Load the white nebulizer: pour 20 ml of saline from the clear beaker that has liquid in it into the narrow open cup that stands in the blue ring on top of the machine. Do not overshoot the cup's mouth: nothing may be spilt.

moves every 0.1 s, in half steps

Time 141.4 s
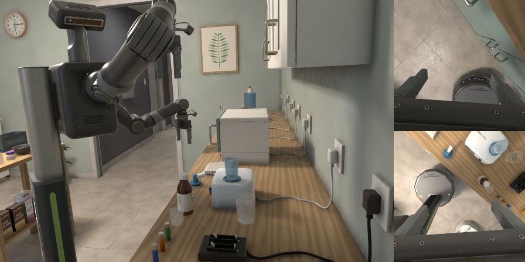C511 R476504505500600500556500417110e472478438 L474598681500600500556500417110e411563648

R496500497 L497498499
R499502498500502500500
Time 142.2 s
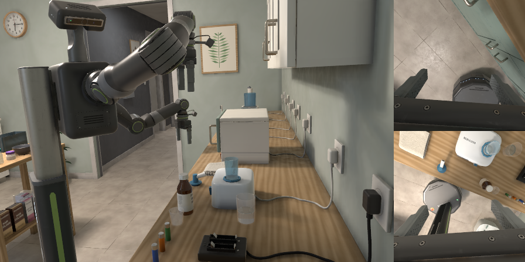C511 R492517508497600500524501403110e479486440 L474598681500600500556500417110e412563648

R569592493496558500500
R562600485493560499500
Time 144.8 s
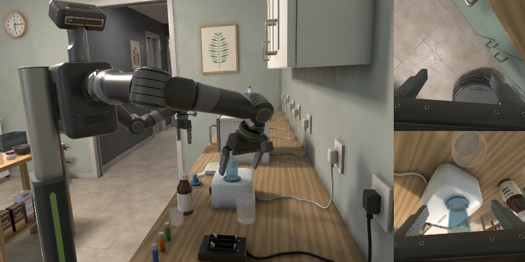C511 R528577472478589539410497456110e471508432 L474598681500600500556500417110e411563648

R517532414516524505500
R510526417515522503500
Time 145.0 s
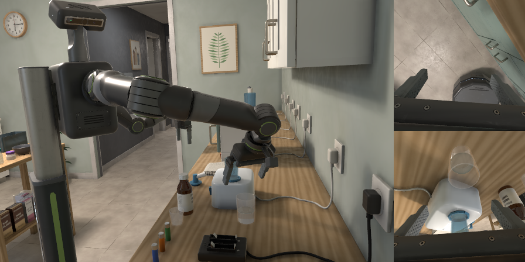C511 R530580463481586547406498465110e470512431 L474598681500600500556500417110e411563648

R505520429513518502500
R499516444510516501500
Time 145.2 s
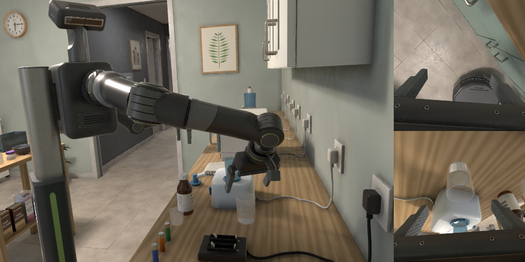C511 R531582455483583552404499471110e469516431 L474598681500600500556500417110e411563648

R496510463507512501500
R497504477504506500500
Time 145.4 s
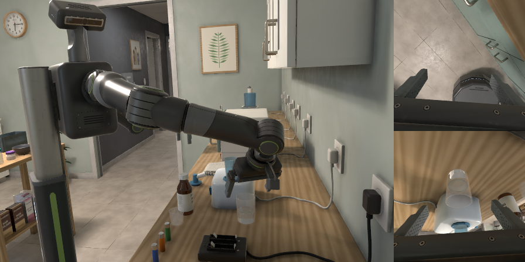C511 R531584451485582555403499475110e468518431 L474598681500600500556500417110e411563648

R496500488502502499500
hold
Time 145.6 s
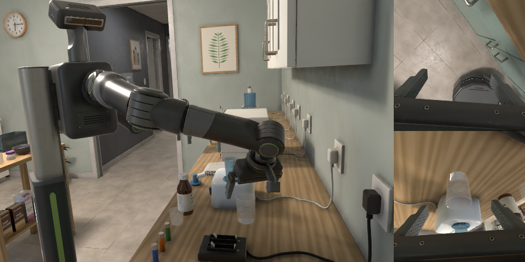C511 R531584450486582556403500476110e468519431 L474598681500600500556500417110e411563648

R496498500
hold
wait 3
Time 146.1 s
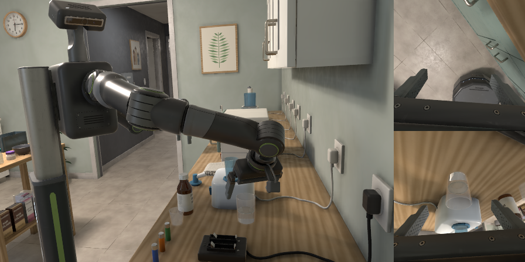C511 R531584450486582556403500475110e468519431 L474598681500600500556500417110e411563648

R492494502
hold
